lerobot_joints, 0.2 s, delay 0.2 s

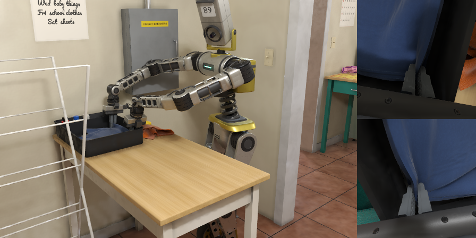R joints 78 48 -100 64 91 -64 -88, 542 -364 47, 9 3 -100, 96 26 10, 7. L joints 66 -8 -87 57 66 -63 -10, 483 -149 45, 14 -30 -94, -96 -26 -6, 7. Torso joints 469. Base. Camera 901 1529 631, -36 -89 -28, -92 38 -1
{"right_j1.pos": 77.8, "right_j2.pos": 47.9, "right_j3.pos": -99.7, "right_j4.pos": 64.3, "right_j5.pos": 90.7, "right_j6.pos": -64.1, "right_j7.pos": -88.3, "right_grip.pos": 7, "left_j1.pos": 66.2, "left_j2.pos": -7.7, "left_j3.pos": -86.5, "left_j4.pos": 56.6, "left_j5.pos": 66.4, "left_j6.pos": -63.5, "left_j7.pos": -10.0, "left_grip.pos": 6, "t1.pos": 469.4, "forward.pos": 0.0, "left.pos": 0.0, "turn_left.pos": 0.0}

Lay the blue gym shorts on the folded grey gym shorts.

{"right_j1.pos": 77.3, "right_j2.pos": 47.2, "right_j3.pos": -99.9, "right_j4.pos": 63.0, "right_j5.pos": 90.7, "right_j6.pos": -64.2, "right_j7.pos": -88.7, "right_grip.pos": 19, "left_j1.pos": 66.1, "left_j2.pos": -8.3, "left_j3.pos": -86.3, "left_j4.pos": 55.0, "left_j5.pos": 67.0, "left_j6.pos": -63.4, "left_j7.pos": -11.2, "left_grip.pos": 18, "t1.pos": 469.1, "forward.pos": 0.0, "left.pos": 0.0, "turn_left.pos": 0.0}
